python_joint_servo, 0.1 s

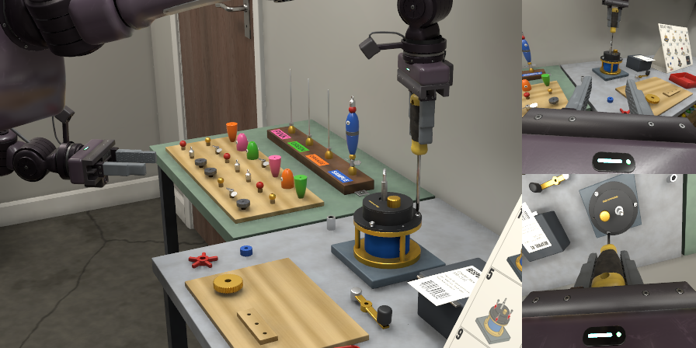R joints 114 57 -124 64 -84 17 132, 525 -501 237, 0 0 -100, 62 79 0, 33. L joints -28 31 -38 121 -13 11 1, 297 -77 159, 50 -87 1, -87 -50 0, 49. Torso joints 781. Base. Camera -629 -1207 693, 69 63 -36, 67 -75 -4
right.servo_j([1.989, 0.998, -2.159, 1.117, -1.459, 0.300, 2.303])
right.gripper.move(0.033)
left.servo_j([-0.487, 0.533, -0.657, 2.104, -0.231, 0.189, 0.023])
left.gripper.move(0.049)
torso.move(0.781)
base.move(0.000, 0.000, 0.000)

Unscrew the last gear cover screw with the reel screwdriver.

right.servo_j([1.979, 0.999, -2.157, 1.115, -1.451, 0.298, 2.311])
right.gripper.move(0.000)
